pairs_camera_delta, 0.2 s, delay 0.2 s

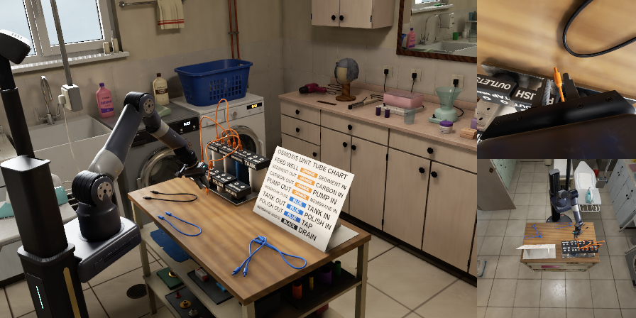R -161 126 2071, 40 79 47, -84 11 52, 28. Base. Camera 935, -6 -92 -37

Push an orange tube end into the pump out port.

position x=+11 y=+13 z=+14 rotation rx=+0.0 ry=+0.1 rz=+0.0 | base forward=+0 left=+0 turn_left=+0.0
